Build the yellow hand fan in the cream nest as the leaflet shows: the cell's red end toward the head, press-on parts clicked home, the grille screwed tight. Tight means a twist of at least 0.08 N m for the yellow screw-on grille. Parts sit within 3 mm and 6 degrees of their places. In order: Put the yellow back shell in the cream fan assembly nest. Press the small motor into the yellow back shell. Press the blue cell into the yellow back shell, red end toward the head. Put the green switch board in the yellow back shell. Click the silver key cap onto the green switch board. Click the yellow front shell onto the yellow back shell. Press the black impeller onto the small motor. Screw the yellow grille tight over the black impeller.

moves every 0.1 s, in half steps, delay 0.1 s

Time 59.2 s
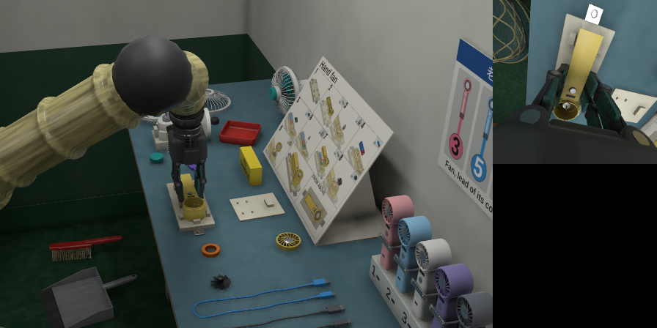C530 R471715593500600501597500524045e468599488

hold
R498488500
R498468500
R501446492e486490472
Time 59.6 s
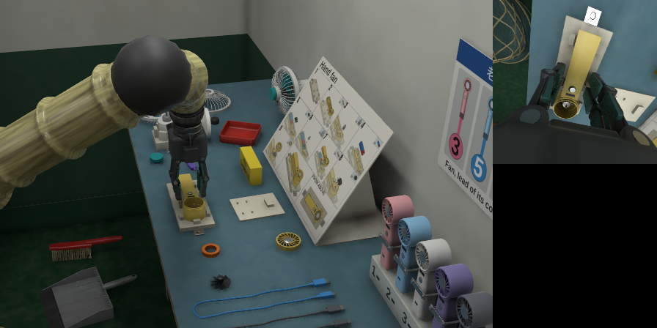C530 R471713593500600501597500524044e468598487

R507432477e481492452
R514432454e476498429
R520440428498500500500e473508407
R523458410e475524395
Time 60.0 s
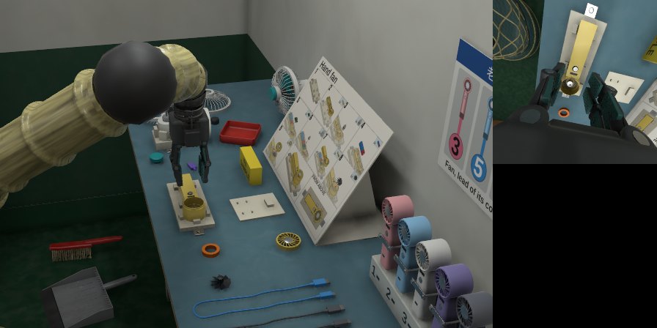C530 R474698583500600501597499524044e462597471

R526480401e478538390
R528500399e479550394
R530514397e479562394
R527522395e479574396
